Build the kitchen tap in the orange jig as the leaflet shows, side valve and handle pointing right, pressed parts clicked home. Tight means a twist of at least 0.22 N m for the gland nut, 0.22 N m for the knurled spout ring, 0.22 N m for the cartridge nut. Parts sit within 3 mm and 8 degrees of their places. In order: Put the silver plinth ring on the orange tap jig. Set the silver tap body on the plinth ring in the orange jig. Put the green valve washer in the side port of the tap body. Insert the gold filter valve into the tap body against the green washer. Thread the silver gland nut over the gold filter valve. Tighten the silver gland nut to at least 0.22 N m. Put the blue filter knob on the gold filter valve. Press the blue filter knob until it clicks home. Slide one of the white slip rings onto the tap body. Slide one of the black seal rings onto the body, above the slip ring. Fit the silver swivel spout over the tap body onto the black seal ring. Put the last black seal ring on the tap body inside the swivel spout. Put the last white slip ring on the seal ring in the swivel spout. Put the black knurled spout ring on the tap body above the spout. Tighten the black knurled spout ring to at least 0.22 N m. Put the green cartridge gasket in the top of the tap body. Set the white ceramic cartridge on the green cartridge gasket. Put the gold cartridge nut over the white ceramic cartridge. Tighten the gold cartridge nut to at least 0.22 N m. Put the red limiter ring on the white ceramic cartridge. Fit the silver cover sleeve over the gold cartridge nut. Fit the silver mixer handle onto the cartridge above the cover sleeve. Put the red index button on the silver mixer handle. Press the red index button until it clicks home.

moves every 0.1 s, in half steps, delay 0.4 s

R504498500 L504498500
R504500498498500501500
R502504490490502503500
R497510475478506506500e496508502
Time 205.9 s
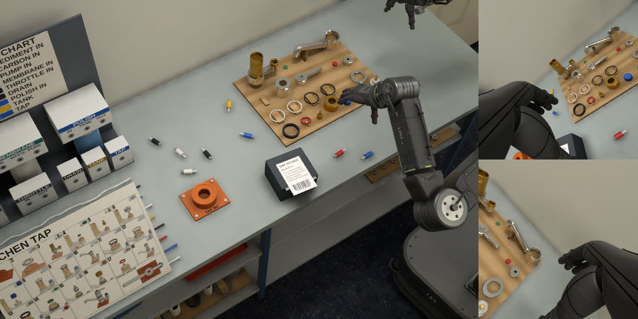C556 R620825594500600500435500576081t513490603i518589604m503590605r489590602l476588586e709771596 L581823504500600500565500424081t513510603i518411604m503410605r489410602l476412586e617810421

R490516453461510511500e495510503
R484520432442516513500e493514504 L502498499
R478520410421524517500e493520508
R471512392401532520500e494524510
R465496379383544520500e493530512
R457472376365556520500e495536516
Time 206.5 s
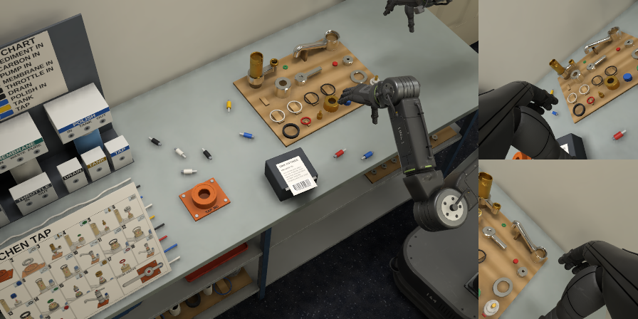C556 R618827589497599487437508578081t513490603i518589604m503590605r489590602l476588586e708772596 L581823504500600500565500424081t513510603i518411604m503410605r489410602l476412586e617810421

R445446384350568516500e493540517
R436420407335582510500e494546519
R426400441322592501500e493548517
R421392485311600488500e494554519
R419398535302606479500e495554518
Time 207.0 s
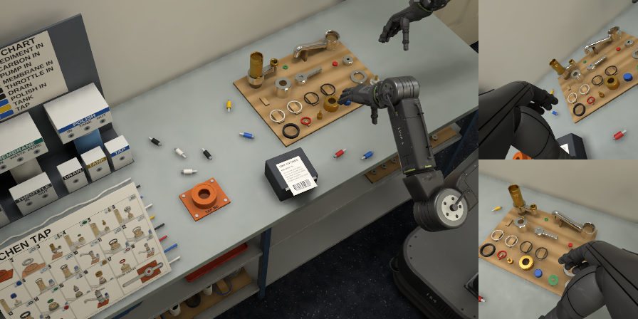C556 R611827565474566429454555569081t513490603i518589604m503590605r489590602l476588586e707777599 L581823504500600500565500424081t513510603i518411604m503410605r489410602l476412586e617810421

R422420585297610468500e495556518
R430458626295614459500
R448506653293614451500
R468556661296612444500
R492600651301610440500e499556512
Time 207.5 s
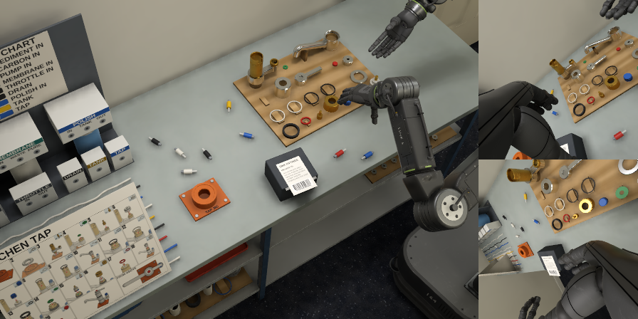C556 R594805558424475440478597487081t513490603i518589604m503590605r489590602l476588586e706786602 L581823504500600500565500424081t513510603i518411604m503410605r489410602l476412586e617810421

R516636628311606437500
R537662598321602435500
R553672567335596432500
R563674542353590432500
R566664521372582434500
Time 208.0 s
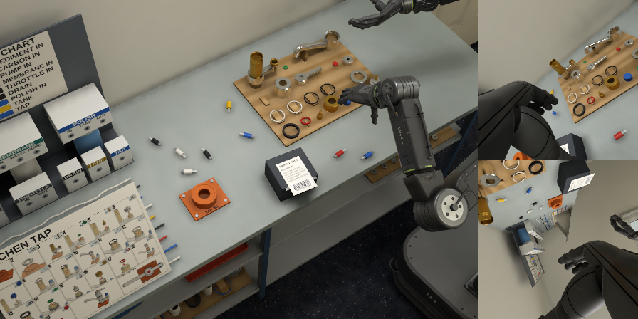C556 R584810590411499545456524413081t513490603i518589604m503590605r489590602l476588586e706796604 L581823504500600500565500424081t513510603i518411604m503410605r489410602l476412586e617810421

R566646503389572437500e485542492
R563620487405562444500e484536490
R556594477422550451500e486530489
R546568475440538460500e488524490
R534546479457526472500
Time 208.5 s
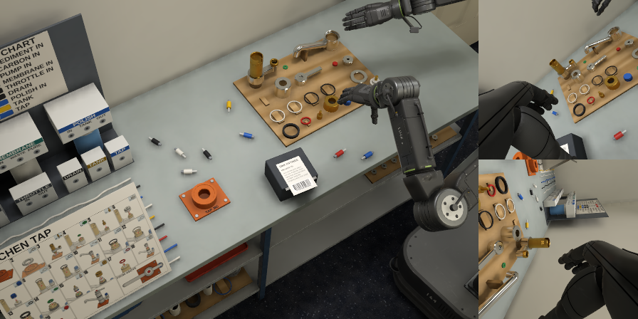C556 R595846602463583542411481459081t513490603i518589604m503590605r489590602l476588586e705807605 L581823504500600500565500424081t513510603i518411604m503410605r489410602l476412586e617810421

R522526487474516484500
R514512493487508491500
hold
hold
hold
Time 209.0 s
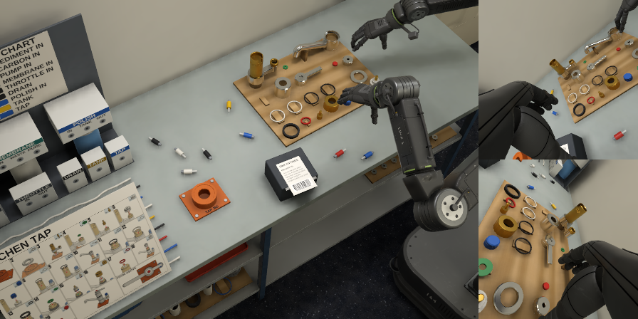C556 R605863597498600504400498493081t513490603i518589604m503590605r489590602l476588586e704811604 L581823504500600500565500424081t513510603i518411604m503410605r489410602l476412586e617810421

hold
R502498499
hold
Ri499500500m500489500r500496501
Ri497500500m500467492r500476499l501487505
Ri496500500m501453473r501449481l504461502
Ri496500500m502462461r502451459l506447481
Rm502481467r503472459l505461461
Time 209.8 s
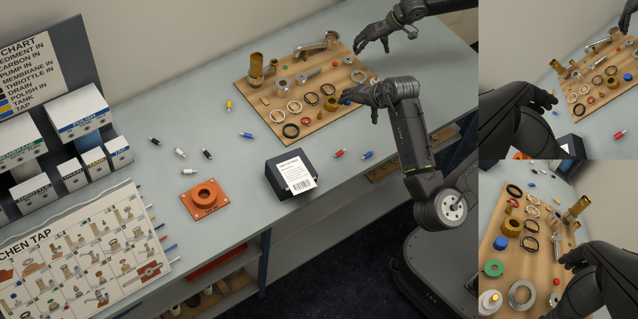C556 R606864596500600500400500496081t513490603i518589604m503589605r489590602l476588586e704812604 L581823504500600500565500424081t513510603i518411604m503410605r489410602l476412586e617810421

Rm501495483l502484466
Rl501499484
hold
R504502498t500504501i500495501r500501496l501501497
R504508498t500508500i500490497r500501497l500501497
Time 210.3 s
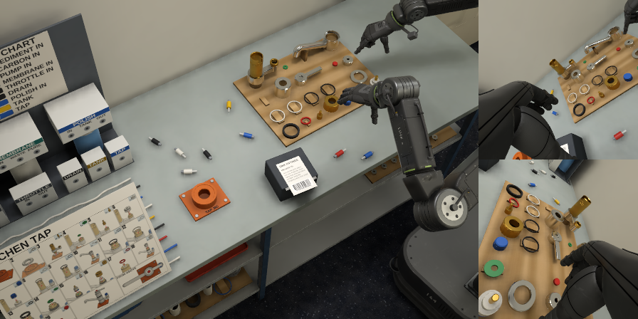C556 R606864596500600500400500496061t513490603i513588604m505538568r492534566l482533569e704812604 L581823504500600500565500424081t513510603i518411604m503410605r489410602l476412586e617810421

R504524498500502500500t500511496i500488491
R504550498500506500500t500512490i500491488
R505576497500510500500t500512487i500491489
R504594496501512502500t500512490i501490494
R504596496501512502500t500511495i501490497
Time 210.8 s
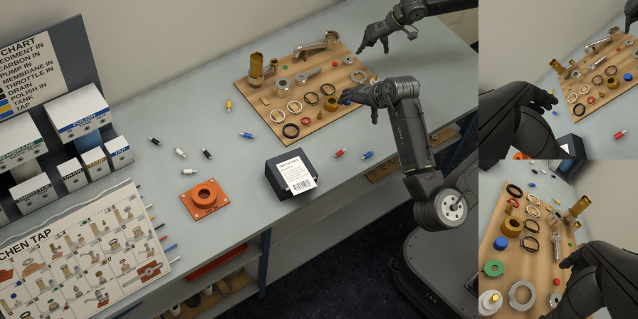C556 R606865596500600500400500496049t513496604i513578605m505537563r491534556l482533551e704812603 L581823504500600500565500424081t513510603i518411604m503410605r489410602l476412586e617810421

R504582498t501510498i501495499e492540484
R504558498t501504500i501495500e491528487
R504534498i500496500e493516490
R504514498500502500500e495510494
Rt500501500e498502496
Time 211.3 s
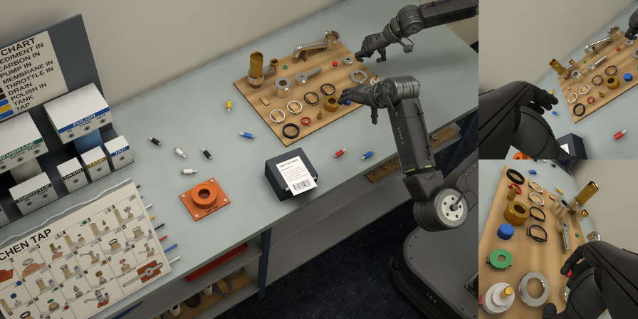C556 R606881596500600500400500502022t513515591i514562591m505537563r491534556l482533550e703821601 L581823504500600500565500424081t513510603i518411604m503410605r489410602l476412586e617810421

Rt499500500i500499500
Rt500506498i501493498m500500498r500500498l500500499
Rt500503500i500500501m500500499r500500499
R502504499t501506499i501496499m500500499r500500499
R502516499t500500501i499503501m500500501r500500501
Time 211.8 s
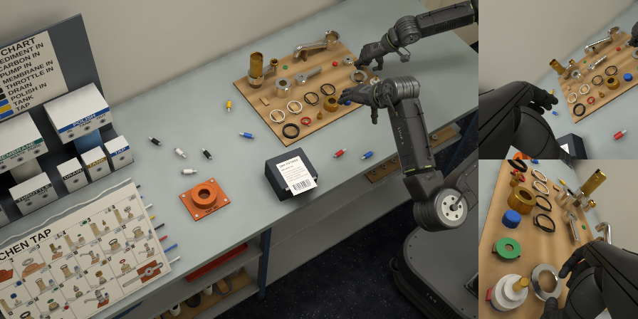C556 R607886596500600500400500504017t514518591i514558591m505537563r491534556l482533550e702822600 L581823504500600500565500424081t513510603i518411604m503410605r489410602l476412586e617810421

R503530501l501500501
R503540501
R503542501
R502536499i500501500
R502528499
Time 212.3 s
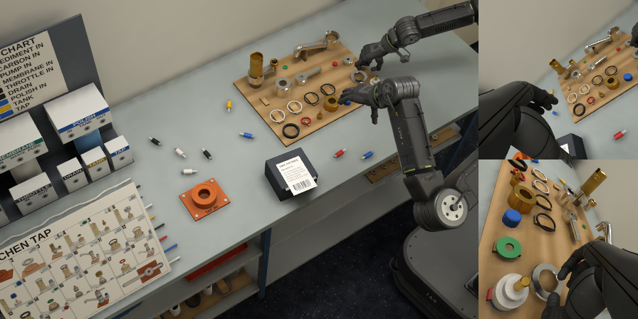C556 R606888595500600500400500504011t514523590i514555591m505537562r491534555l482533550e702824600 L581823504500600500565500424081t513510603i518411604m503410605r489410602l476412586e617810421

R502520499
R502514499
hold
R504502500
hold
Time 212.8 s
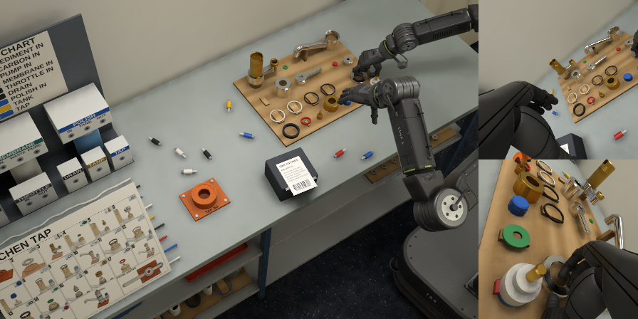C556 R606895596500600500400500504013t514521591i514558592m505537562r491534556l482533550e701828597 L581823504500600500565500424081t513510603i518411604m503410605r489410602l476412586e617810421

hold
Rt501499500
hold
Rt501504500i501496501
Rt500505500
Ri500495501
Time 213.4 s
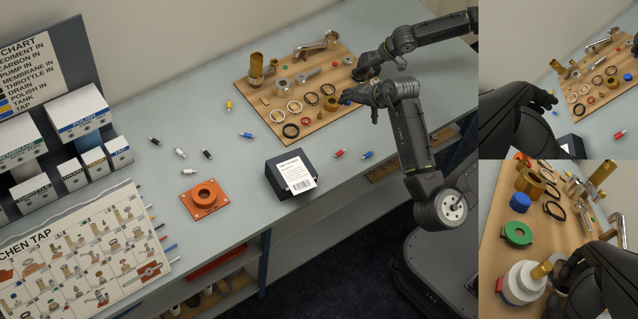C556 R606896596500600500400500504014t514521591i514558591m505537562r491534556l482533550e701829597 L581823504500600500565500424081t513510603i518411604m503410605r489410602l476412586e617810421

Ri500495500
R504500500500500500500i500495500
Rt500501500i501495500
Rt500502500i500495500
Rt500503500i500495500
Rt500501500i500500501
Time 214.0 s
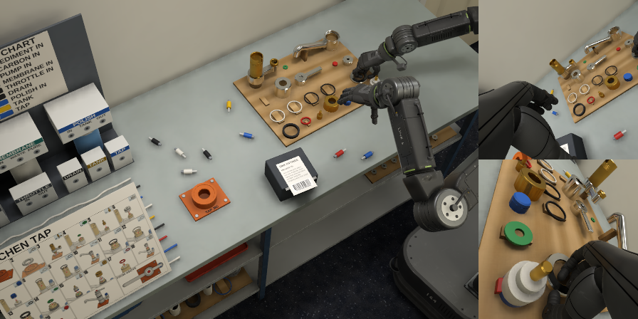C556 R606896596500600500400500504006t514526591i515552591m505537562r491534556l482533550e701829597 L581823504500600500565500424081t513510603i518411604m503410605r489410602l476412586e617810421

Rt500500499i500498499m500500499r500500499l500500499
R504502500t501502498i501497498m500500497r500500497l500500498
hold
Rt501504498i501496498m500500497l501500498
Rt500504499i500496499m500500497r500500498l501500498
Rr500500498
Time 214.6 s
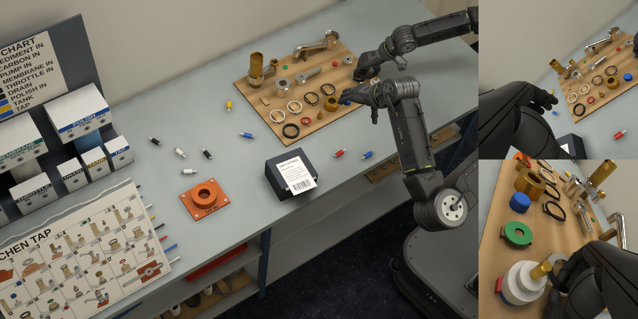C556 R606896596500600500400500504004t514527591i515549591m505537562r491534555l482533550e701829597 L581823504500600500565500424081t513510603i518411604m503410605r489410602l476412586e617810421

Rm500500497r500500498l500500498
Rr500500498l500500498
hold
Rm500501498r500501498l500501499
hold
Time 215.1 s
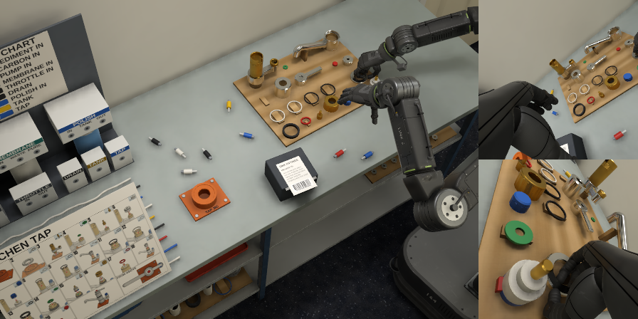C556 R606896596500600500400500504003t515527590i515549591m505537556r492534551l482533546e701829597 L581823504500600500565500424081t513510603i518411604m503410605r489410602l476412586e617810421

hold
R503488501
R504474500
R502454499
R504440498t500502499i501497499m500500501r500501499
R504436498m500499502r500501500
R504442498r500500501l500500501
R502460499m500500502
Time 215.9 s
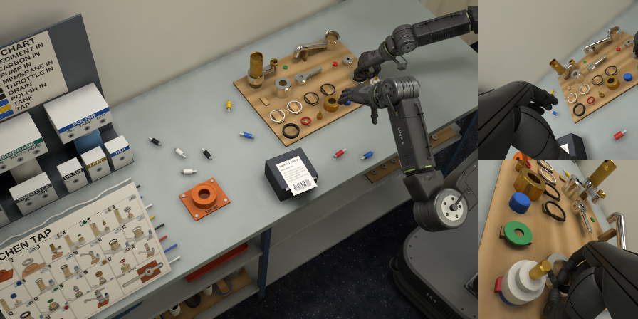C556 R606895596500600500400500504003t515528590i515549592m505538554r492534549l482534545e701827598 L581823504500600500565500424081t513510603i518411604m503410605r489410602l476412586e617810421

Rr500500501
hold
hold
hold
hold
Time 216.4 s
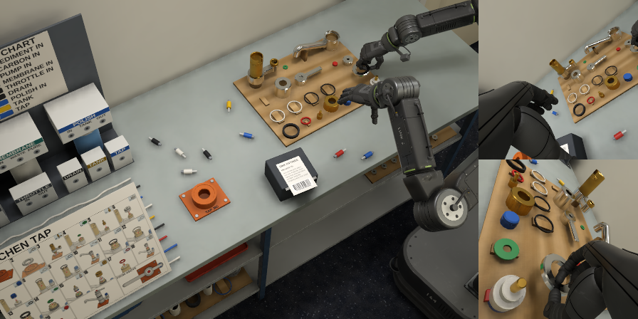C556 R606884596500600500400500504003t514527590i516548592m505537556r492535550l482534545e702822601 L581823504500600500565500424081t513510603i518411604m503410605r489410602l476412586e617810421

Ri500497498
R506498499
R506496499
R506496499
hold
hold
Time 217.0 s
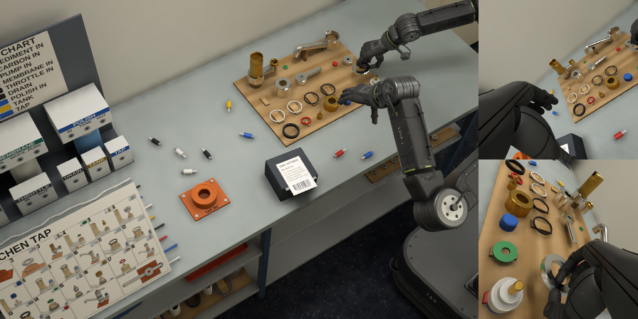C556 R606884596500600500400500504003t514527590i516548592m505537557r492535550l482534546e702822601 L581823504500600500565500424081t513510603i518411604m503410605r489410602l476412586e617810421

hold
B500503500
B501508500
B502513500
B503519500
B504525500
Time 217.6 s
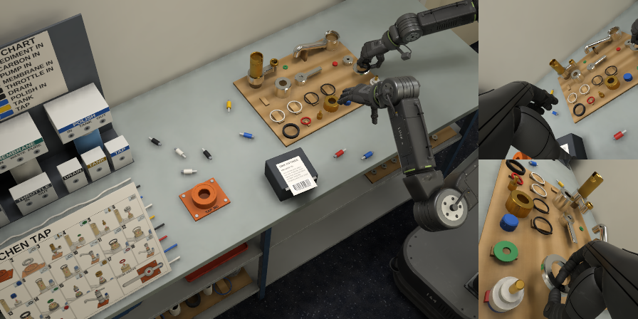C556 R607884596500600500400500504003t514527590i515548592m505537557r492535550l482534546e702822601 L581823504500600500565500424081t513510603i518411604m503410605r489410602l476412586e616810421

B504530500
B505535500
B505540500
B506544500
B507548500
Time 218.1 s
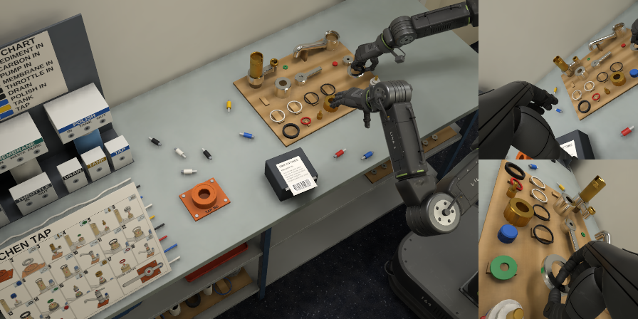C556 R599884591500600500400500504003t514527590i515548592m505537557r492535550l482534546e693822595 L573823499500600500565500424081t513510603i518411604m503410605r489410602l476412586e607810415

B508552500
B508556500
B508559500
B508561500
B508563500
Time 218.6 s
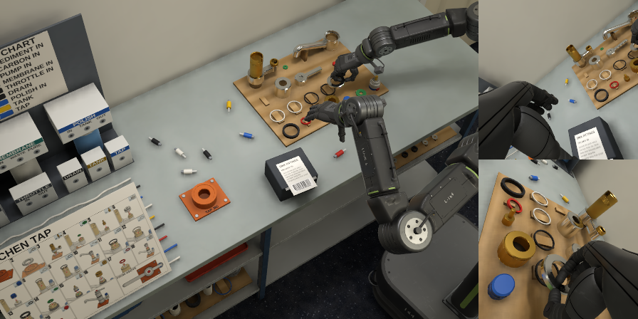C556 R579884578500600500400500504003t514527590i515548592m505537557r492535550l482534546e673822582 L554823487500600500565500424081t513510603i518411604m503410605r489410602l476412586e587810402

B509565500
B509566500
B510567500
B510567500
B509566500
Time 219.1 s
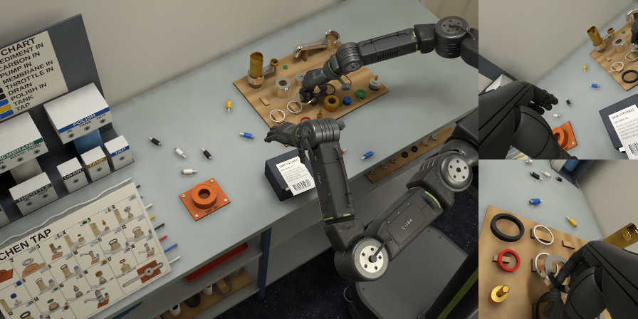C556 R555884563500600500400500504003t514527590i515548592m505537557r492535550l482534546e651822568 L529823471500600500565500424081t513510603i518411604m503410605r489410602l476412586e565810388

B509565500
B509564500
B509563500
B508560500
B508557500
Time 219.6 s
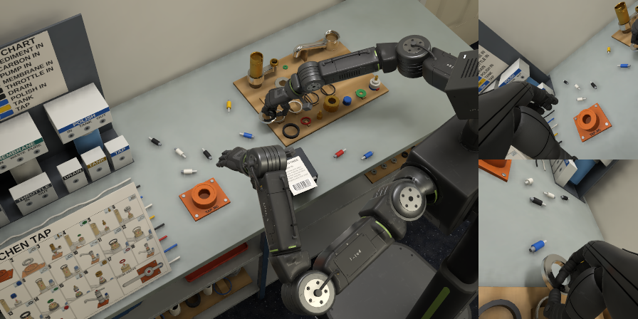C556 R522884542500600500400500504003t514527590i515548592m505537557r492535550l482534546e615822545 L496823450500600500565500424081t513510603i518411604m503410605r489410602l476412586e529810365

B507554500
B507551500
B506546500
B506542500
B505537500
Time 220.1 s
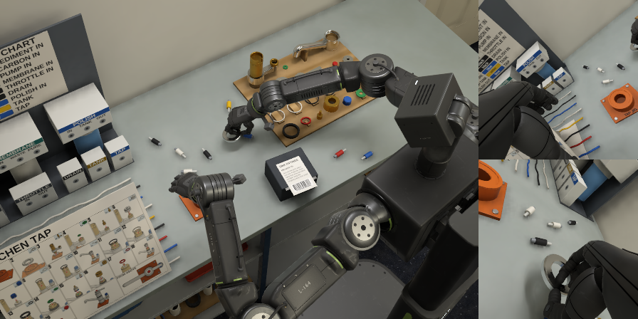C556 R495884524500600500400500504003t514527590i515548592m505537557r492535550l482534546e589822528 L469823433500600500565500424081t513510603i518411604m503410605r489410602l476412586e503810348

B505532500
B504527500
B503522500
B502517500
B502511500
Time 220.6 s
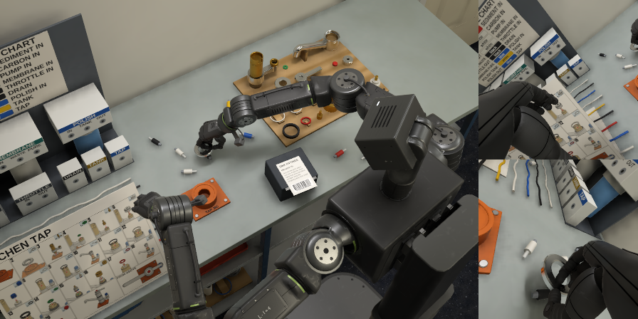C556 R476884512500600500400500504003t514527590i515548592m505537557r492535550l482534546e571822517 L450823420500600500565500424081t513510603i518411604m503410605r489410602l476412586e485810337

hold
hold
hold
hold
hold
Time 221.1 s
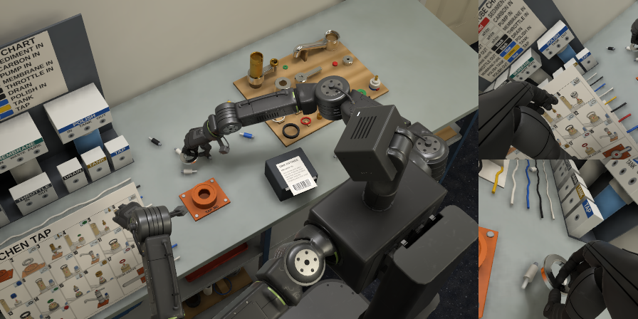C556 R468884507500600500400500504003t514527590i515548592m505537557r492535550l482534546e564822513 L442823415500600500565500424081t513510603i518411604m503410605r489410602l476412586e478810332

hold
hold
hold
R506484495
R511472481
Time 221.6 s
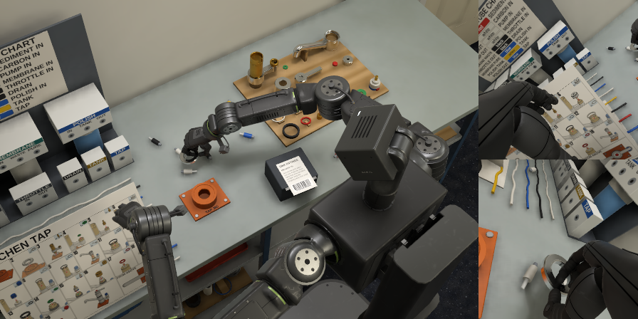C556 R468884507500600500400500504003t514527590i515548592m505537557r492535550l482534546e564822513 L442823415500600500565500424081t513510603i518411604m503410605r489410602l476412586e478810332

R523466455
R537470426
R551484395t501503500i501495498m500500499
R561498374i501495497r500500499l500500499e512492512
R559516375t501504499e506504504
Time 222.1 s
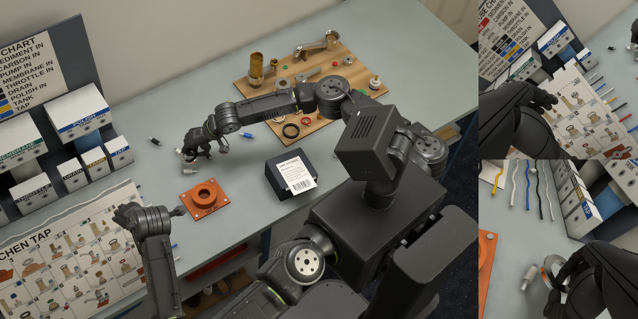C556 R469881506500600500400500504003t514527590i515548592m505537557r492535550l482534546e565820514 L442823416500600500565500424081t513510603i518411604m503410605r489410602l476412586e478810332

R552530389i501495497m500500499
R539540421r500501499l500501499
R525540452m500500499
R513528476
R508516489t500503499i500496498l501500500
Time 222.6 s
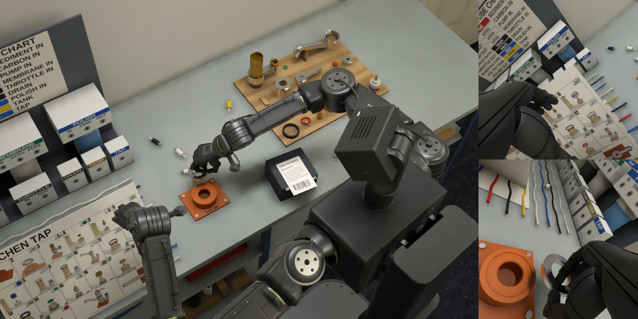C556 R478880485500600501400500504003t515527591i515548592m505537556r492535549l482534545e568819516 L442823415500600500565500424081t513510603i518411604m503410605r489410602l476412586e478810333

Ri500497498m500500501r500499501l501499501
hold
Rm500500502r500499502l500499501
hold
R503498501499500503500
